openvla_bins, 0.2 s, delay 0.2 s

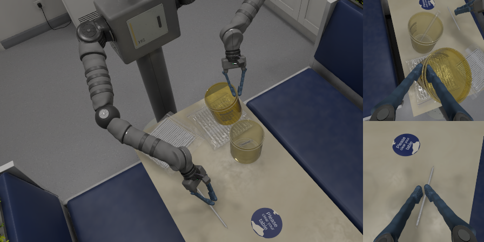R 125 326 1318, 54 74 41, -54 67 -51, 6. L 246 -125 1429, 15 91 38, -99 15 5, 4. Camera 2092, -13 -56 -82

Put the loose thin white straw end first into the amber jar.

125 130 136 132 145 142 16 128 128 128 128 128 128 6
